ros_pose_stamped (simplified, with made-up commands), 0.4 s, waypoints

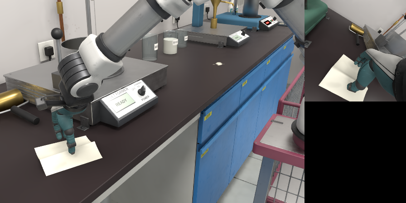R 660 -647 877, 0 0 -100, -42 -91 0, 67, tips 15 6 124, 21 88 125, 4 88 125, -12 88 122. Camera 1109 -95 1289, -76 -50 -41, -55 83 1
pose: {position: {x: 0.6597, y: -0.6465, z: 0.8774}, orientation: {x: -0.977, y: 0.215, z: 0.000, w: 0.001}}
gripper: {position: 0.0672}
thumb: {thumb_x: 0.0148, thumb_y: 0.0057, thumb_z: 0.1237}
index: {index_x: 0.0208, index_y: 0.0877, index_z: 0.1252}
middle: {middle_x: 0.0037, middle_y: 0.0880, middle_z: 0.1249}
ring: {ring_x: -0.0123, ring_y: 0.0883, ring_z: 0.1218}

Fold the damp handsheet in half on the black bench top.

pose: {position: {x: 0.6586, y: -0.6487, z: 0.8732}, orientation: {x: -0.977, y: 0.215, z: 0.000, w: 0.001}}
gripper: {position: 0.0679}
thumb: {thumb_x: 0.0149, thumb_y: 0.0052, thumb_z: 0.1237}
index: {index_x: 0.0207, index_y: 0.0880, index_z: 0.1252}
middle: {middle_x: 0.0037, middle_y: 0.0883, middle_z: 0.1249}
ring: {ring_x: -0.0123, ring_y: 0.0886, ring_z: 0.1217}
